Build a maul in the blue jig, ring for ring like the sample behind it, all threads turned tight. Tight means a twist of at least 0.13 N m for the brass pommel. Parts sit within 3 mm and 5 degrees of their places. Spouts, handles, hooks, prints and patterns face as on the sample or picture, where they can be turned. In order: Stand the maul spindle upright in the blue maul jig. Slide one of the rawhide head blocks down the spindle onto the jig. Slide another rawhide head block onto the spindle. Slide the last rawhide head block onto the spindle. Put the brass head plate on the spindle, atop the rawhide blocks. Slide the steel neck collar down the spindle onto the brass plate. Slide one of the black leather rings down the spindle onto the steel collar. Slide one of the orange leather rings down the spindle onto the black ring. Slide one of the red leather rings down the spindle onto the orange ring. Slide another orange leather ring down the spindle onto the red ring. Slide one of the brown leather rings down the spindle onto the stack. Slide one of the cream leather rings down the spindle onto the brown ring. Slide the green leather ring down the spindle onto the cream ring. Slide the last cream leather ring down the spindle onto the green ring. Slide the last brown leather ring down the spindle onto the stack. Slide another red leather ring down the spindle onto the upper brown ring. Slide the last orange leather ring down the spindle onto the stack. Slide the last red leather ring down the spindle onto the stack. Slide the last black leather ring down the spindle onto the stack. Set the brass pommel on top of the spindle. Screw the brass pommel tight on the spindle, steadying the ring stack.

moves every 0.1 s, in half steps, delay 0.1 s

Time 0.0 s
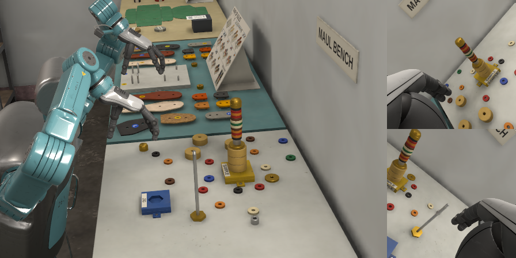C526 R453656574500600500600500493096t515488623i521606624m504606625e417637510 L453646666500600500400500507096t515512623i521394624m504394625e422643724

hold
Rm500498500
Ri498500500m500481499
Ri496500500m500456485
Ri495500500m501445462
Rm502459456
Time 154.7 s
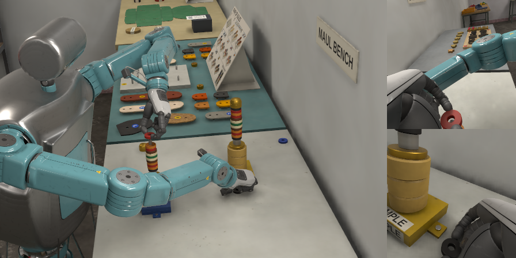C526 R522725610487587548596499528018t517522606i517567607m506543574e451673532 L461669594461587469440502580014t517474607i517434608m507455564e467635702

Rt500504500i501495500 L500524500e500504502
Rt499500500i499500500 L500518500
Rt499502499i500498499m500500499 L500512500
Rt500506498i501495497m500500497
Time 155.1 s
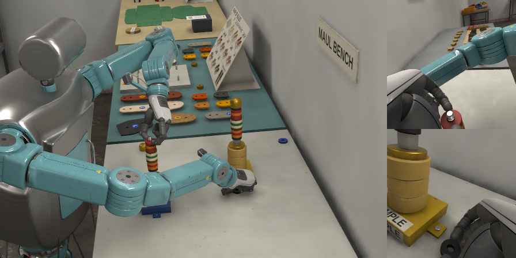C526 R522725610487587548596499528014t517524607i518564608m506543574e451673532 L461674595461587469439502580014t517474607i517434608m507455564e467636703

Rt500507498i501493497
Ri501493497m500500497
Rt500506498i501492497m500500497
Rt500507497i502491496m500500497 Lt500499499i501504498
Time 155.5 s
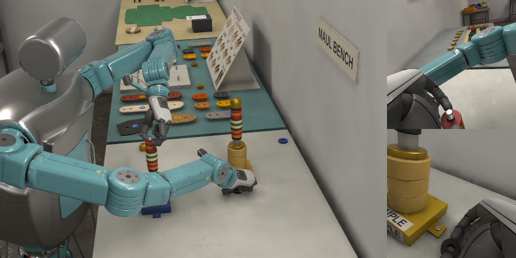C526 R522725610487587548596499528013t518526607i518565608m506543571e451673532 L461675595461587469439502580014t517474607i517434608m507455564e468637703

Rm500500497 Li500502500
Rm500500497 Lt500501500i500499500
Rt499504498i501493497m500500497 Li500498500
Rt499502499i500495498m500500497 L504498501t500503500i500498500
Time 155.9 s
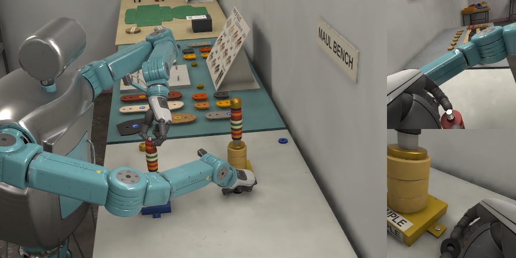C526 R522725610487587548596499528012t518527607i518565608m506543566e451673532 L461675595461587469439502580015t517475607i517433609m507455564e467637703

Ri500494498m500501498 L516498512i500498500
Rt499503498i501493497 L530498524t499506500i499494500m500500502
Rt499504498m500501499 L540496537t498507500i499491499m500501505
Rt499505497i501492496 L543494548t499505500m500500506
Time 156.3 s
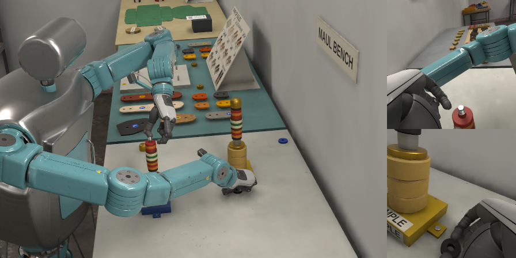C526 R522725610487587548596499528013t518527607i517565608m506544564e451673532 L464674597461587469439502580020t517478607i517430609m507455564e466638705

Rt499506497i501491496 L538490565m500500506
Rt500507497i502490496 L532486580502500502500m500500505
L529484587
Rt499505497i501492496 L524484581m500500502
